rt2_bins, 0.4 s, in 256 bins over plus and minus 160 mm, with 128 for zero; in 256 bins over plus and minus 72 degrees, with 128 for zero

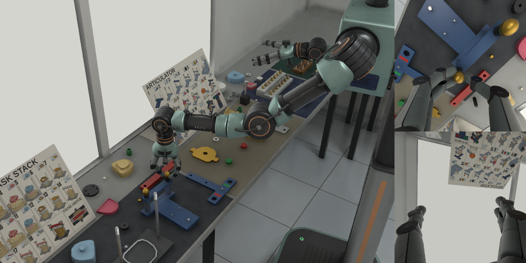R 474 -245 1134, 97 4 -25, -7 99 -12, 126, tips 0 -75 146, 12 74 147, -12 74 147. L 600 387 919, 0 0 -100, 91 41 0, 13, tips 0 15 145, 12 -15 146, -12 -15 146. Base. Camera -11 1476 2019, 33 -73 -59, -91 -41 0

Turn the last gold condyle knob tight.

0 128 128 128 128 128 128 0 128 128 128 128 128 128 128 128 128 127 129 128 128 128 187 204 128 133 128 128 123 128 128 123 128 128 128 128
